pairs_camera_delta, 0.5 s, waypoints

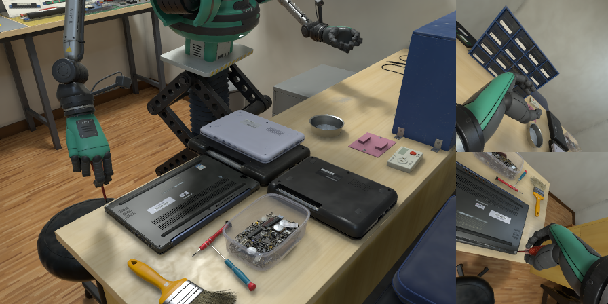R -274 53 872, -13 79 60, 50 57 -65, 9, tips 16 33 125, 24 59 125, 6 56 125, -10 43 56, -22 42 51. L 374 -357 1317, -19 52 -83, -98 -5 19, 42, tips 15 -18 124, 23 -75 126, 6 -75 125, -10 -40 66, -21 -39 60. Base. Camera 584, -2 -86 -51

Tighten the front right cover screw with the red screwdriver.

R: position x=+2 y=-1 z=+3 rotation rx=-2.2 ry=-55.4 rz=-33.3 grip=-9 thumb thumb_x=+2 thumb_y=+17 thumb_z=-5 index index_x=-2 index_y=-11 index_z=-4 middle middle_x=+0 middle_y=-3 middle_z=-1 ring ring_x=+0 ring_y=+0 ring_z=+0 little little_x=+0 little_y=+0 little_z=+0 | L: position x=-1 y=+0 z=+0 grip=+1 thumb thumb_x=+0 thumb_y=+0 thumb_z=+0 index index_x=+0 index_y=+0 index_z=+0 middle middle_x=+0 middle_y=+0 middle_z=+0 ring ring_x=+0 ring_y=+0 ring_z=+0 little little_x=+0 little_y=+0 little_z=+0 | base forward=+0 left=+0 turn_left=+0.0
